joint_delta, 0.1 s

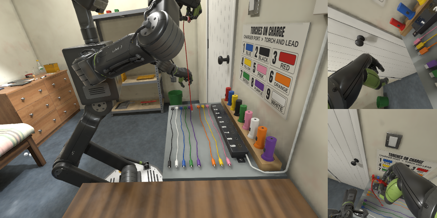R joints 107 42 -52 109 82 -102 90, 445 -122 1255, 13 49 -86, 96 -26 0, 2, tips 18 34 107, 19 56 108, 6 45 64, -10 43 57, -22 42 51. L joints 76 22 -89 114 25 -114 71, 480 97 913, 18 47 -87, -98 3 -18, 11, tips 15 -28 125, 15 -65 125, 6 -43 74, -10 -40 66, -22 -39 59. Torso joints 383. Base. Camera 210 -845 1241, 11 89 -44, 98 -17 -11

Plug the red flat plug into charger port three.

R500500500500500500500498t500503498i501495497m500500500r500500500l500500500 L500500500500500500500499t500500500i500500500m499500500r500500500l500500499 B500500500
